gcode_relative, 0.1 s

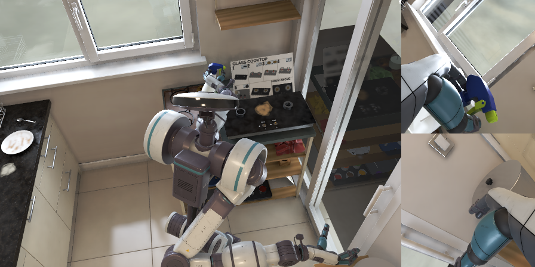R 83 -616 249, 95 -27 -17, -29 -95 -12, 119, tips 21 -14 152, 30 130 154, 6 130 155. L 777 363 306, 93 36 -10, 34 -93 -14, 53, tips 23 -15 153, 30 -87 155, 6 -91 155. Base. Camera -701 -526 1660, 54 39 -74, 51 -86 -8

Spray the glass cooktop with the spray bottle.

T2 G91 G1 X-22.5 Y-9.0 Z0.0 A2.3 B0.9 C2.1 S38.4
